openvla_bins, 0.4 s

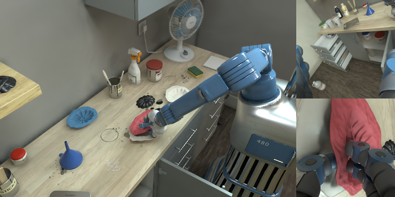R 9 129 1153, -37 34 87, -26 -93 25, 0, tips 0 -12 114, 15 8 115, -15 11 116. L 514 149 718, -97 21 9, 3 -29 96, 115, tips 0 72 116, 15 -71 117, -15 -71 117. Camera 912, 1 -75 -66

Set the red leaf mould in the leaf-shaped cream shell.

128 121 124 159 121 136 0 128 128 128 128 128 128 128 128 128 128 128 128 128 128 128 255 128 128 128 128 128 128 128 128 128
